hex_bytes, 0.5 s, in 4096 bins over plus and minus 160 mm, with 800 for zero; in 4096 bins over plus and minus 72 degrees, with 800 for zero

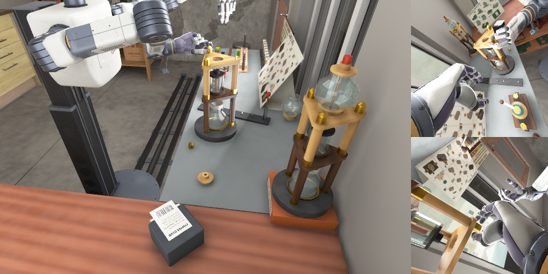R 10 350 1050, 92 -2 -39, 38 -3 92, 31, tips 14 23 124, 24 69 125, 6 69 125, -10 42 58, -22 41 52. L 78 287 1283, 0 100 0, -21 0 98, 45, tips 15 -16 125, 23 -77 125, 6 -77 125, -10 -40 66, -22 -39 60. Base. Camera 710, 0 61 79, 100 0 0

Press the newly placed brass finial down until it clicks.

734801808800800800A738008008007FF7ED8018008008008027F88418007F5839800800800800800800881800800800800800800800800800800800800800800800800800800
